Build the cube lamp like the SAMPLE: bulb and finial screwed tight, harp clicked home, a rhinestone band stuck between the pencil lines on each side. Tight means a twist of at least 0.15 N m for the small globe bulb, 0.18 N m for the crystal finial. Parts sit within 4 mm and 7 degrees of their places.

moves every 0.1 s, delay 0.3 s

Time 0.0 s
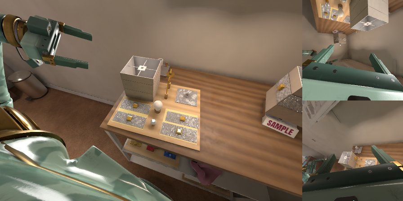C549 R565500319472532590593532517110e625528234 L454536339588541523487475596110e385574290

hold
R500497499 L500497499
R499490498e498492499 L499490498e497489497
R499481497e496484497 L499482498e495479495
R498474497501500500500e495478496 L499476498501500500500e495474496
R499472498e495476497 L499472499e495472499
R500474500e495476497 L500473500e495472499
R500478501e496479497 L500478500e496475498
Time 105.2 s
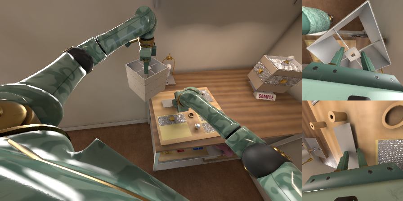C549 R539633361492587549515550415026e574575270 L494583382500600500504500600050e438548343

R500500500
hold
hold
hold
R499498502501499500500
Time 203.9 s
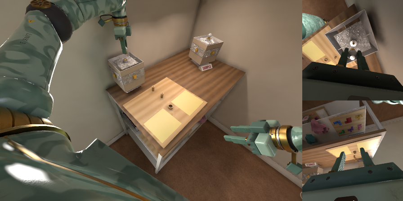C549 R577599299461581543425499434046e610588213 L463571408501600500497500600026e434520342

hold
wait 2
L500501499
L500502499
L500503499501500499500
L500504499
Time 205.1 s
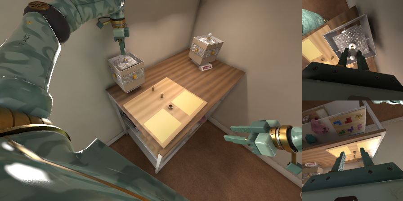C549 R577599299461581543425499434046e610588213 L461573408501600501492500600026e432521342

L500505499
L500505499
L500504499
L500502499
L500501500
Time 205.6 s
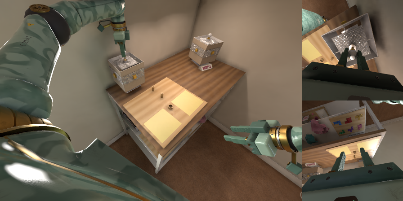C549 R577599299461581543425499434046e610588213 L461576408501600500492500600026e431522342

L500502500
hold
L500501499
L499501499
L499502499
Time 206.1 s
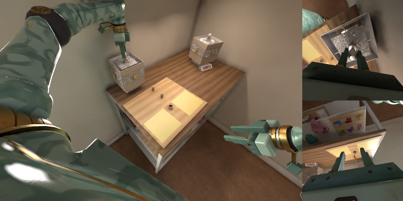C549 R577599299461581543425499434046e610588213 L461578408501600500491500600026e431523342

hold
L500502500
hold
L500501499
L500501499
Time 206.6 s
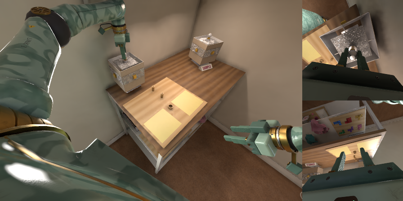C549 R577599299461581543425499434046e610588213 L461579408501600500492500600026e431523342

L500502500
L500502500
L500502499
hold
L500499500
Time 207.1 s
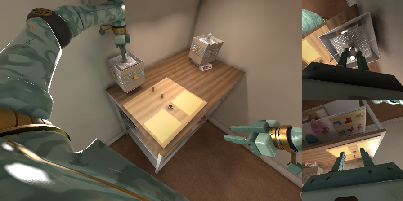C549 R577599299461581543425499434046e610588213 L461580408501600500492500600026e431524342

hold
L500500500
hold
hold
hold
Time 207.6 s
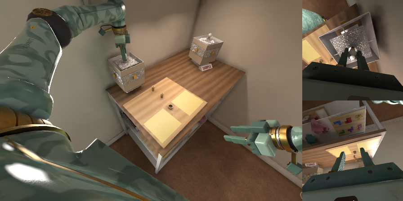C549 R577599299461581543425499434046e610588213 L461580408501600500492500600026e431524342

L500500499500515500500
L500501499500531500500
L499501500500544500500
L499501500499551500500
L500501500499556500500
L500501500499558500500
L500501499499558500500
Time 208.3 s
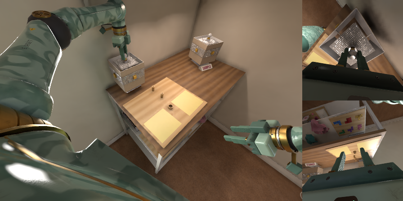C549 R577599299461581543425500434046e610588213 L461580408501600501531499595026e430526342

L500501499499558500500
L500501499499558500500e501503501
L500501499499557501500
L500501499499557501500
L500501499499558500500
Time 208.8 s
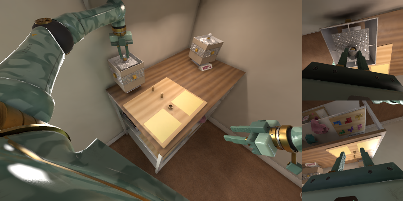C549 R577599299461581543425499434046e610588213 L461580408501600501598499520026e430530343

L500501500499557500500
L500501500499557501500
L500501499499554501500
L500501499499550500500
L499501499499539500500
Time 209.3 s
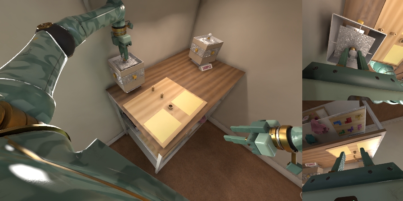C549 R577599299461581543425499434046e610588213 L461580408501600501565500424026e430532343

L499501499500526500500
L500501499500514501500
L500501500
hold
hold
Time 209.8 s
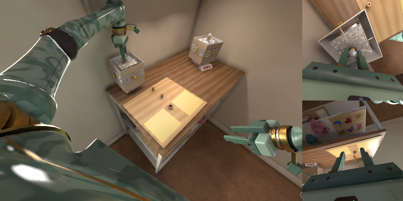C549 R577599299461581543425499434046e610588213 L461580408501600501492501400026e430535343

L499501500500499500513
hold
hold
hold
L500499499500498500500
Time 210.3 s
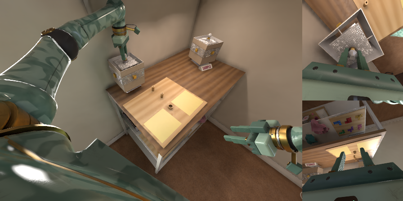C549 R577599299461581543425499434046e610588213 L461580408501600501487501401034e430535343

L500499499500485500500e500493501
L500499499500470500500
L500499500501456500500
L500500499501447500500
L499500499500443500500
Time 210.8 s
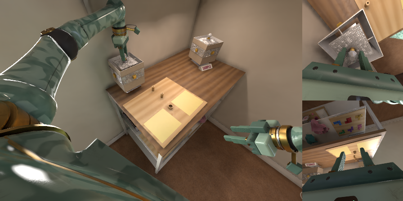C549 R577599299461581543425499434046e610588213 L461581408501600501497501400039e430534343

L499499500500441500500
L500499500501441500500
L501499499501442500500
L500499499501442500500
L499500499501441500500
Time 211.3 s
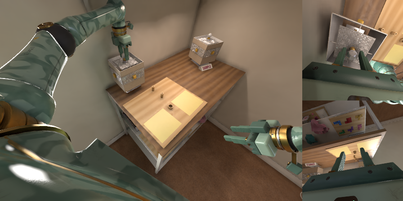C549 R577599299461581543425499434046e610588213 L461581408500600500580500440039e430531343

L500500500501441500500e500491498
L500499500501442500500
L500499500501442499500
L499500499501442499500
L499499499501444500500
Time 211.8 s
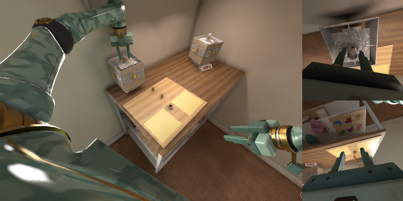C549 R577599299461581543425499434046e610588213 L461581408500600501591500542039e430528343

L500499499501449500500
L500499500500461500500
L500499500500473500461
L500500500500486500500
hold
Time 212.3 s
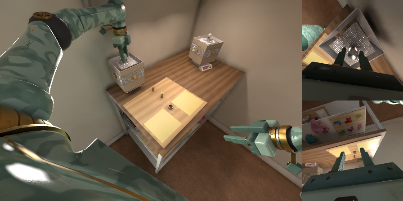C549 R577599299461581543425499434046e610588213 L461581408500600501510499599039e430526342

hold
hold
hold
L500500499500515500500
L500500499500532500500
L499500499500545500500e497502500
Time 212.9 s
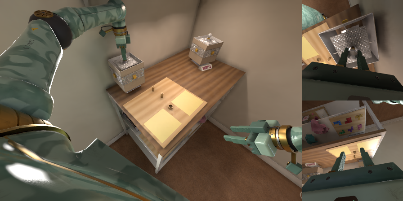C549 R577599299461581543425499434046e610588213 L461581408500600500484500599026e431525343

L499500500499553500500
L500500500499557500500
L500500500499558500500
L500500499499559500500
L500500499499559500500
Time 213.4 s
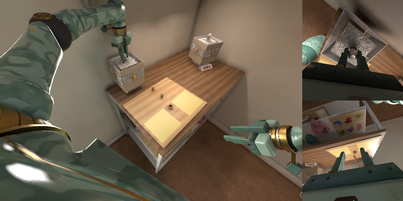C549 R577599299461581543425499434046e610588213 L461581408500600501553499585026e430526342

L500500499499559500500
L500500500499558500500e502503501
L500500500499558500500
L500500499499559501500
L500500499499559501500
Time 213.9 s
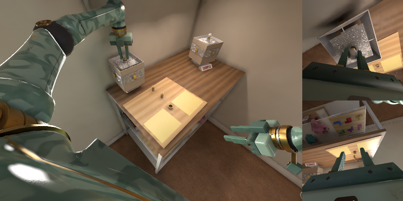C549 R577599299461581543425499434046e610588213 L461581408501600501600499492026e430530343

L500500500499558500500
L500500500499555500500
L501500499500551500500
L501500499500540500500
L500500499499527500500
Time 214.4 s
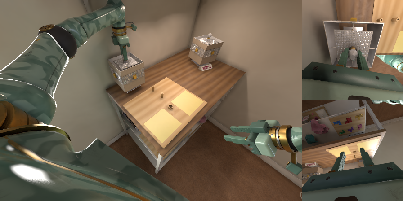C549 R577599299461581543425499434046e610588213 L461581408501600501540500408026e430533343

L500500500499514500500
hold
L500500499
L500500499500500500500
hold
